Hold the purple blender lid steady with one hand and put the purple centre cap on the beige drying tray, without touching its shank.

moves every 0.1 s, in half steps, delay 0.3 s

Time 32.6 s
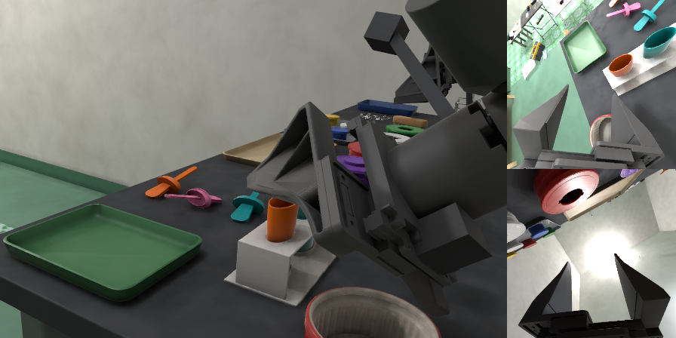C518 R570529468406526523469467411075 L506533328434566536575554539075

hold
R494496502504498499500 L505492509497508499500
R485490505511494494500 L512482524495518497500
R472488505515488489500 L518464545491534499500
R461488502519480481500 L525444566486550502500
R456488499522476476500 L529430585481564506500
R455492496526474471500 L533432599478572509500
R455500491530470468500 L533440609477578514500
R458506486531468465500 L527450613477582520489
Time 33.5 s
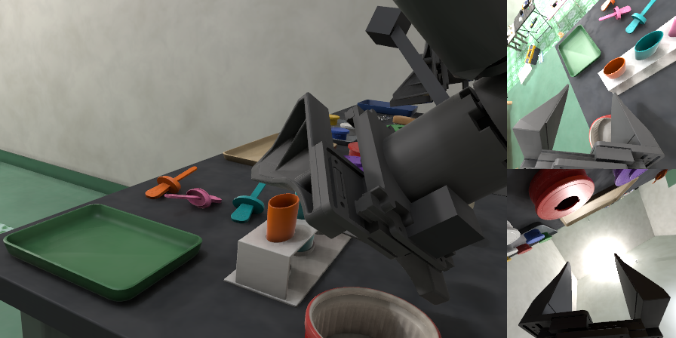C518 R568530465406530515475467409075 L507531332439568540579553531075

R460510485531468465500 L528458615480584523500
R464508486533468464500 L531466618485586526485
R469508482531466465500 L535472623488588529500
R474508479531466465496 L537480629493590532485
R480512477530464463500 L540488632495592531500
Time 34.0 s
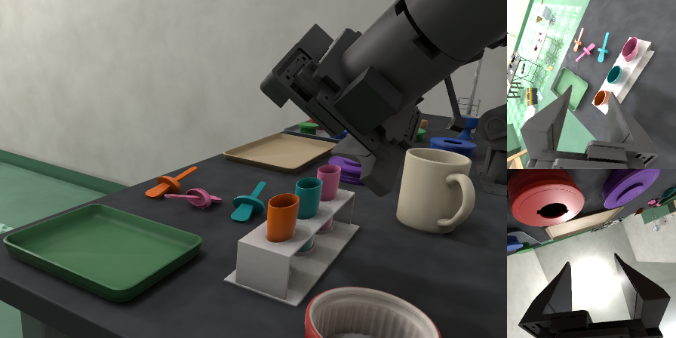C518 R560532459412547497492478403075 L513521352457570558580559488064

R483516474530462461497 L540500632500592532489
R487518471528462462500 L541510630501592531500
R488518470528462462500 L541516630503592530500
R492520467528460462500 L544522631508594531500
R495520466528460462500 L544528631510594531500
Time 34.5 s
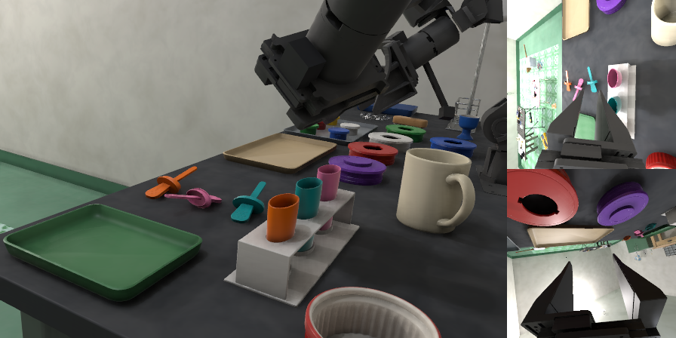C518 R554534453425564486512492401070 L520521373482572567558562448024

R497522465528458462500 L550536625511594528500
R499522465526458462500 L558546616509596522500
R501522464526458462500 L560552609508594518500
R504522465524460463500 L560554603509592516500
R504520467523462466500 L556552591509586514500
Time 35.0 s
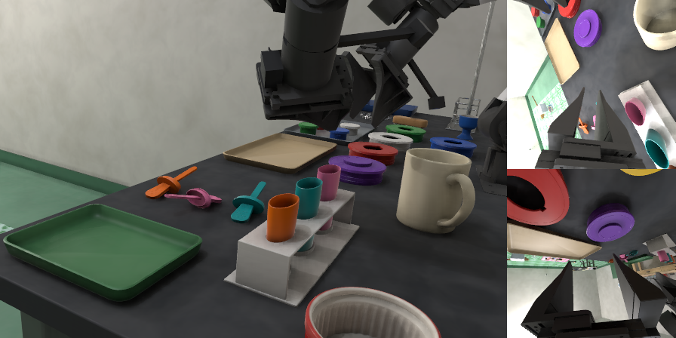C518 R551538445444580479534499406070 L527528395508573568518566427024

R506518473521466468500 L554550577510580512500
R505516477519472473500 L550546564509568510500
R505514482514480479500 L545540555506554506500
R499514484 L535536550506538505500
R491512484507494496500 L523530552506520505500
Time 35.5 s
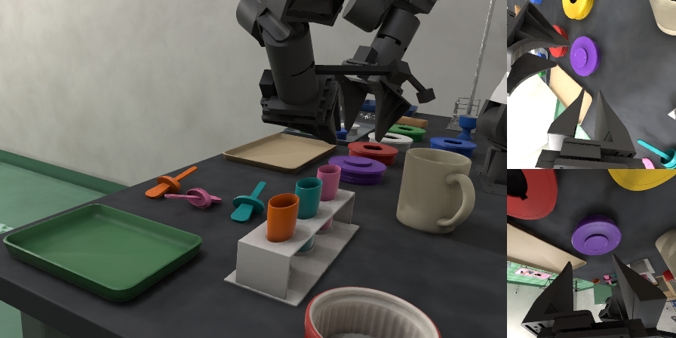C518 R550542438466592478555500416070 L535537415532573561476568431024

R486510488504498501500 L512522544506510505500
R482504491
L502508525
hold
hold
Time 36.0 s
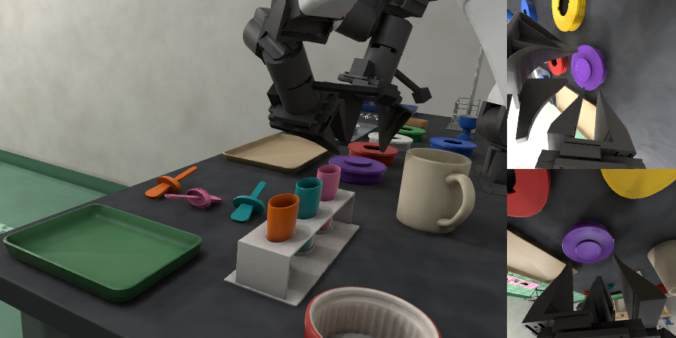C518 R551545434477595480562499421070 L539543424541572556460569440024

R480504498 L509516514501502497500
R475514500496498501500 L523534507498502492500
R477526501497498497500 L530552503496502489500
R488540502496498493500 L532568502494504487500
R494542500496496493500 L532576496494504487500
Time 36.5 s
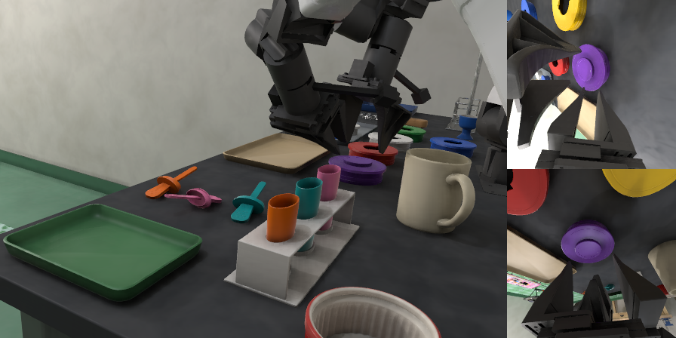C518 R550546434476595481562499421070 L539543425541572556459569441024

R496538501 L524574497
R498534501 L518576490492502494500
R502532499 L511582482485500499500
R502528499 L506592473478498503500
R500524500 L502608460469498508497
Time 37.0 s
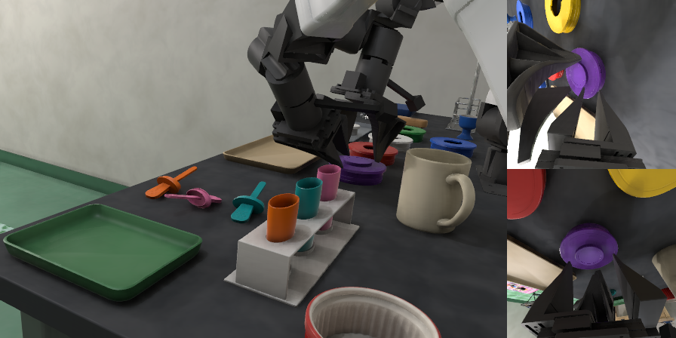C518 R549550434480596480562496421070 L542550426543572555460570440024

R498520501 L499612458465496509500
L499604463466496511500
L497602465466496511497
L497600465
L497602463464496511497
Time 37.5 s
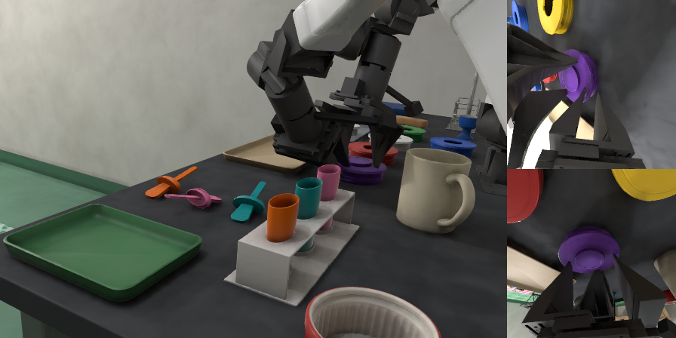C518 R549553434480596480562496422070 L542554425544572554460569440021

hold
L495602464464496513497
hold
L494604462464496513497
hold
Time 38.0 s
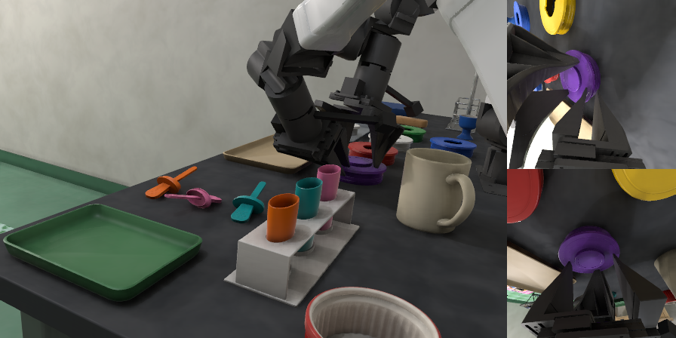C518 R549553434480596480562496422070 L543553425544572554461570440016

L494606460464496513497
hold
hold
hold
hold
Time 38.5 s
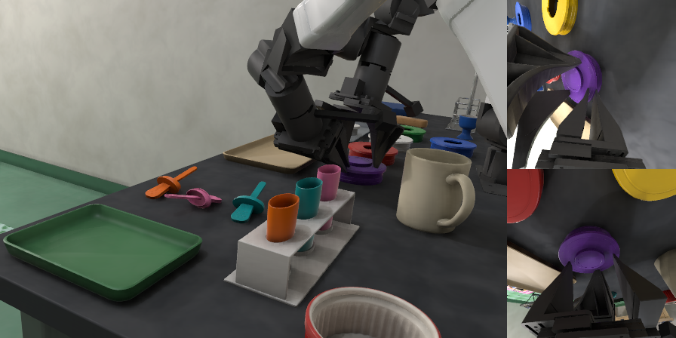C518 R549553434480596480562496422070 L543553426545571554461570440009

R494510502500498500495
R490504503
R492502502500500500495
hold
R490502503500500500495
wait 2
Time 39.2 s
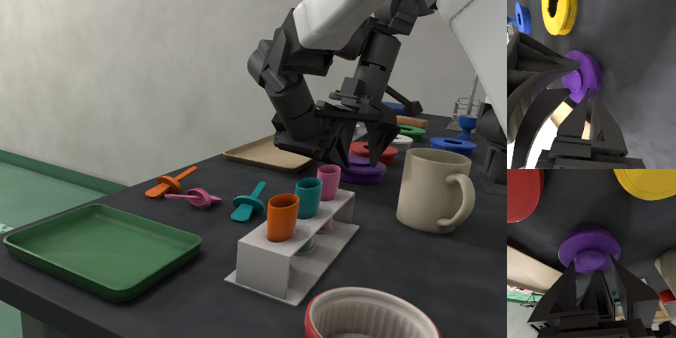C518 R549553434480596480562496422060 L543553426545571554461570440009

R490504503500500500495
hold
hold
R492504501500500500495
hold
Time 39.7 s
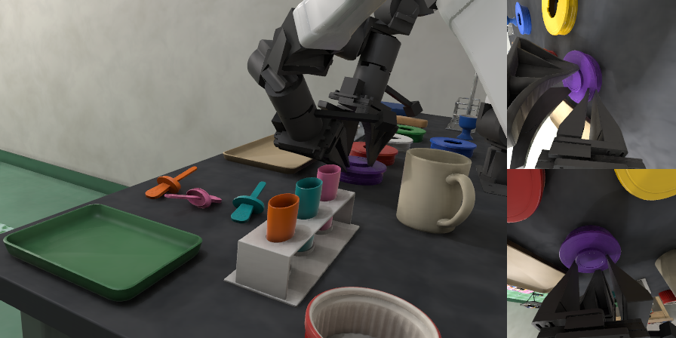C518 R549552434480596480562497421050 L543553426545571554461570440009

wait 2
R494496500500498500495
R498482501
R499468503
R499454503
R497450503
hold
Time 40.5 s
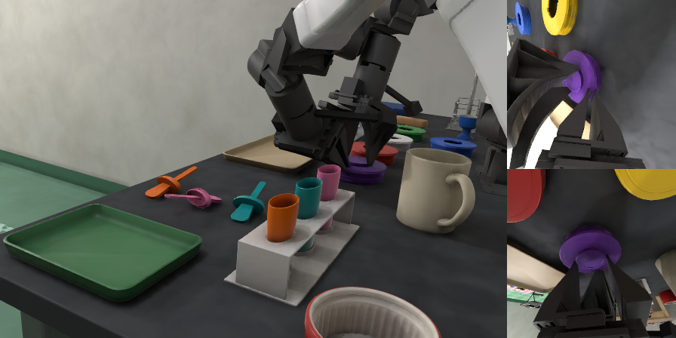C518 R549552434480596480562497422049 L543553426545571554461570440009

R499466503
hold
hold
R500472500497498505500
R500464500
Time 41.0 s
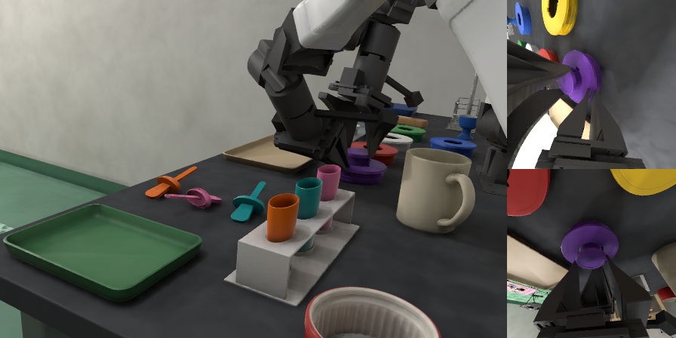C518 R549548435481596480562496422049 L543553426545571554461570440009

R497458505498498501500
R486454515497498497500
R460458540
R437470566
R418490591
R407506605
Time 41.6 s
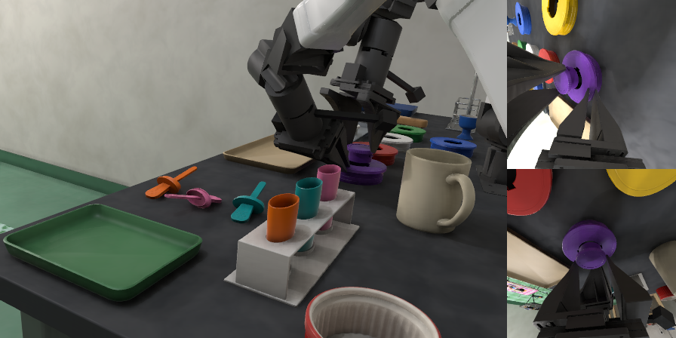C518 R549546435482596480562496422049 L543553426545571554461570440009

R402512609
R400518607497490499500
R399530599497490505500
R408546588498490507500
R438562562497490503500
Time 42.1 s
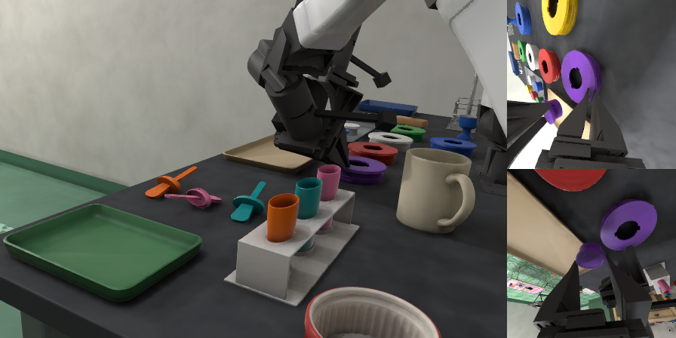C518 R534542450481596480559495419049 L543553426545571554461570440009

R467574536496490499500
R486570515
R493556504496492499500
R497544499
R499536498497496499500
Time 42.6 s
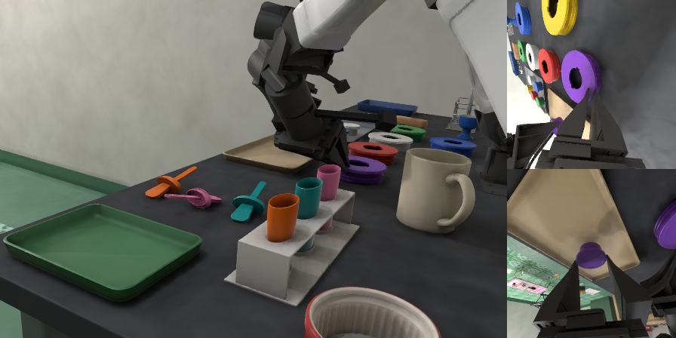C518 R521550465481596480560495420049 L543553426545571554461570440009

hold
hold
R501526497497498499510 L494590462471498509504
R502526499497498499516 L495570466478500505500
R502516499 L497540470485500500500
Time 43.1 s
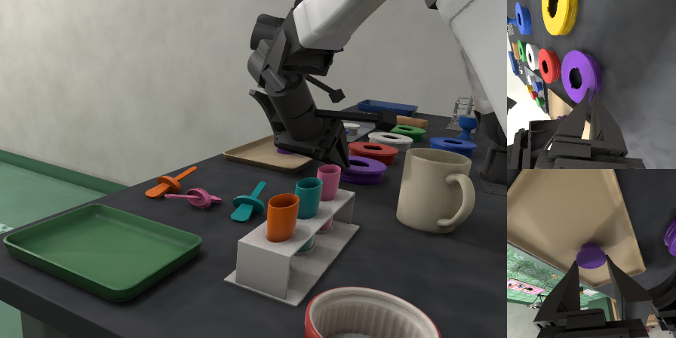C518 R520553466481596479562495422049 L543553426545571554461570440009

R502502499499500498500 L498516473493502498516
R504484499500500500500 L495494472495502497500
R504466499 L495468477501502497500
R504444501499498504500 L488438483506502498500
R504422505502498512503 L483410486509502501514
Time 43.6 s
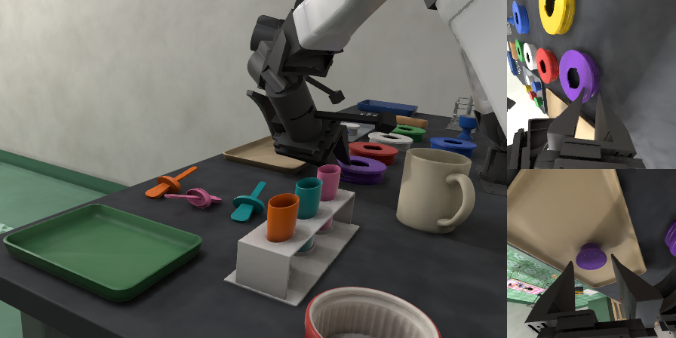C518 R520554466480596479562496421065 L542553425544572553461569439029

R503404510505498528500 L483386485
R511392513510498545506 L481368479511502503527
R527386519512498559500 L478362465
R548396520514496563500 L476370445511502501510
R546416521512496559500 L478398431504502499500
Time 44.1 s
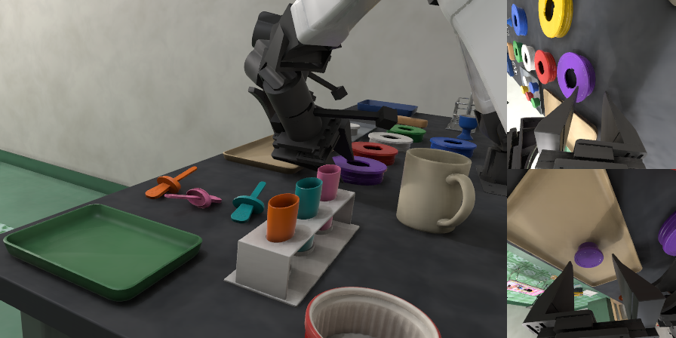C518 R522551465481596479562495422068 L541550422545573552462568438043

R534434521512496551500 L483428428501504496500
R513458515510494537500 L492454442498504494500
R498478507506494525500
hold
L509482482
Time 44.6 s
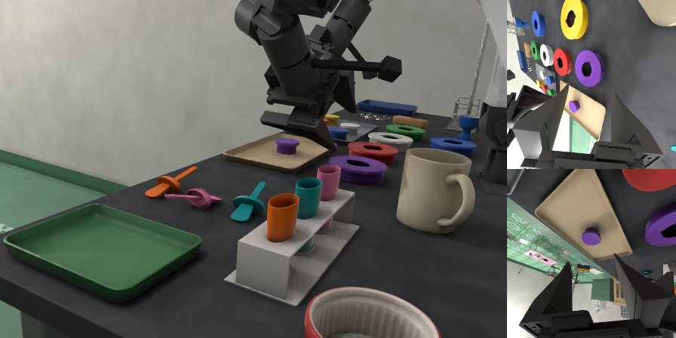C518 R531533468453587486559519421074 L536533416543571555461570440075

R494496502
hold
hold
hold
hold
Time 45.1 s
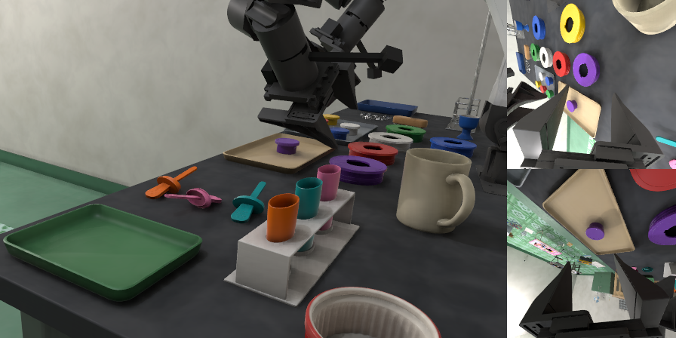C518 R531531469446583487558526422074 L536532412545572553461569439075

hold
hold
hold
hold
hold
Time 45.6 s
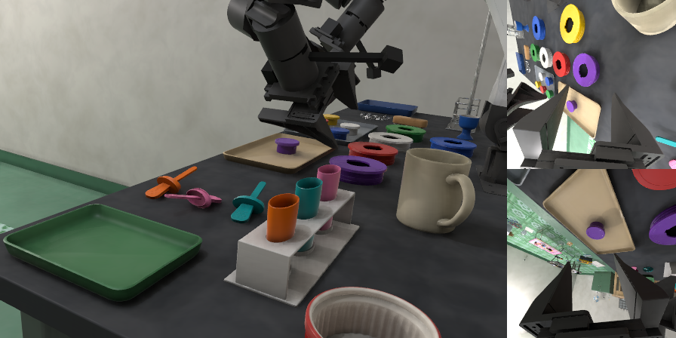C518 R531531469446583487558526423074 L536532411545572553461569439075

hold
hold
hold
hold
hold
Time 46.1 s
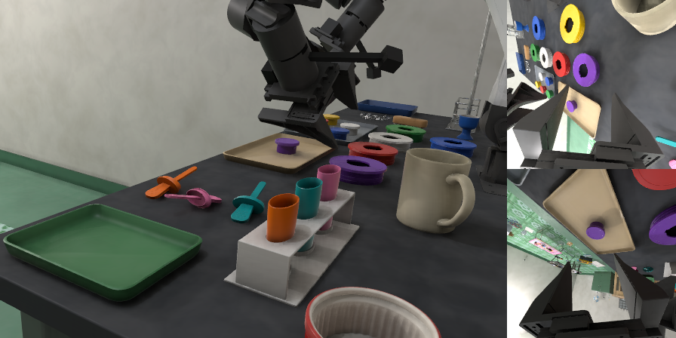C518 R531531469446583487558526423074 L536532411545572553461569439075

done
